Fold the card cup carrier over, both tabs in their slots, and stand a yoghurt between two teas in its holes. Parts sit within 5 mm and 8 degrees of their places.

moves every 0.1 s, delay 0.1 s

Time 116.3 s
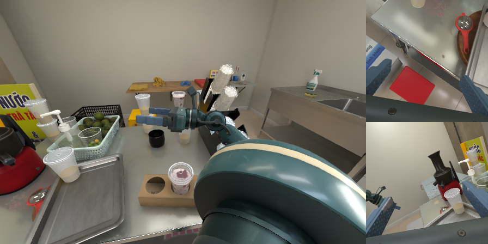C529 R469543341401492506505522597110e579592311 L349590264471583548585500552110e388567170 E445529

R502486512503502510500e498502501
R503483519504505513500e496503502
R505480526504508515500e495504502
R509480534503511517500e494505501
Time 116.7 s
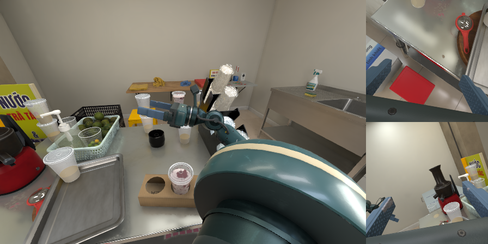C529 R470537347403477510506518598110e578592311 L349589264471583548585500552110e388567170 E445529

R514483542502516517500e494505501
R518489551501521516500e493506501
R522497558499525514500e492506502
R525508564496528510500e492505502
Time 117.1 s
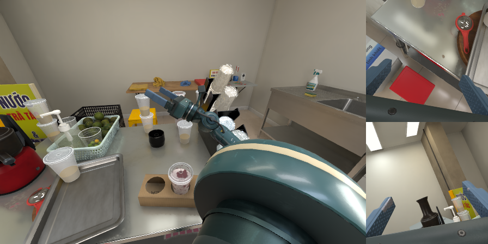C529 R477530368420451534528519594110e574595313 L349589264471583548585500552110e388568170 E445529

R528521568492531505500e492505502
R530534567489533500500e491505503
R529549563485533494500e492505503
R528559556482530489500e492504503
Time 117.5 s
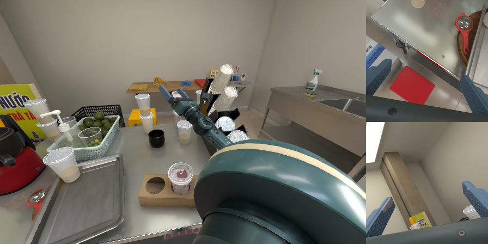C529 R490541398448455572566532568110e570598314 L349590264471583548585500552110e388568170 E445529

R527566547479526484500e492503503
R524571536477522482500e492503503
R520572525477518480500e493503503
R517568515477514480500e493503503
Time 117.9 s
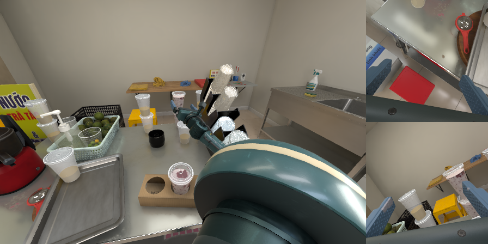C529 R501571417474492596592528527110e566600315 L349590264471583548585500552110e388568170 E445529

R514562507478510481500e494502503
R511553501481506484500e495502502
R509542498484503487500e496501502
R506531497488502490500e497501502
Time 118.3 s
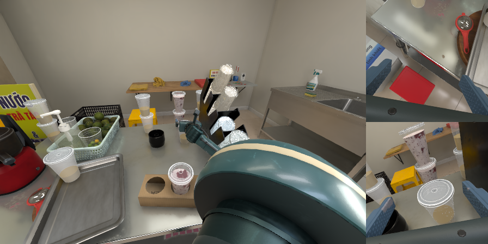C529 R506594420488524596599510510110e564601316 L349590264471583548585500552110e388568170 E445529

R503519497492501493500e498500502
R502508499496500497500e499500501
R501502500
hold
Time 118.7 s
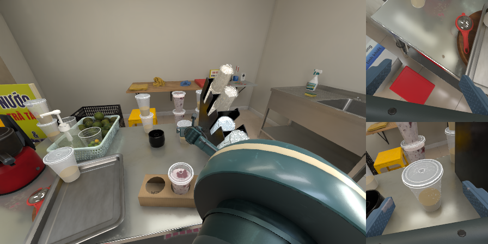C529 R508604419493537593600500508110e563601316 L349589264471583548585500552110e388567170 E445529

hold
R496509511
R493519523
R492524531
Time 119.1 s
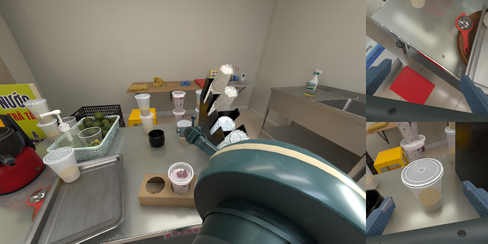C529 R507607422493537592600500507110e560601318 L349589264471583548585500552110e388567170 E445529

R492525535500500500500
R494521536
R497516534
R498511527500500500500
